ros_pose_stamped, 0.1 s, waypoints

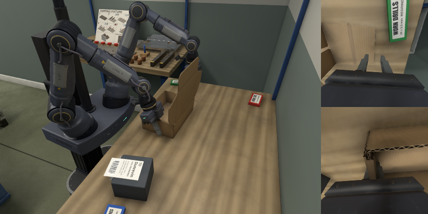R 461 -45 858, 35 0 -94, 0 100 0, 9. L 460 354 899, 7 -1 -100, 5 100 0, 35. Base. Camera 805 -649 1471, -40 72 -57, 88 47 -3
right_pose: {position: {x: 0.4607, y: -0.0454, z: 0.8578}, orientation: {x: 0.000, y: 0.984, z: 0.001, w: 0.179}}
right_gripper: {position: 0.0090}
left_pose: {position: {x: 0.4602, y: 0.3542, z: 0.8989}, orientation: {x: 0.025, y: 0.999, z: -0.002, w: 0.037}}
left_gripper: {position: 0.0354}
base: {forward: 0.0000, left: 0.0000, turn_left: 0.000}

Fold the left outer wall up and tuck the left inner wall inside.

right_pose: {position: {x: 0.4617, y: -0.0473, z: 0.8519}, orientation: {x: 0.000, y: 0.982, z: -0.003, w: 0.191}}
right_gripper: {position: 0.0000}
left_pose: {position: {x: 0.4596, y: 0.3765, z: 0.8689}, orientation: {x: 0.027, y: 0.999, z: 0.001, w: 0.031}}
base: {forward: -0.0002, left: 0.0001, turn_left: 0.001}
